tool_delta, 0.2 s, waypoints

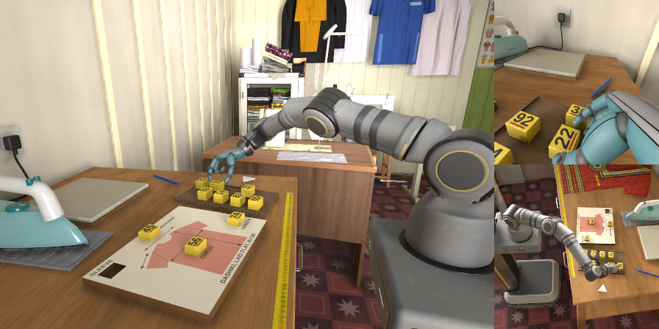R -90 303 839, -25 78 -58, -92 0 40, 28, tips 12 11 105, 13 67 105, 6 36 62. Base. Camera 347, 0 29 96, 100 0 0

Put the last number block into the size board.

R496500512501500499499t500499500i500500500m500500500 B500500500
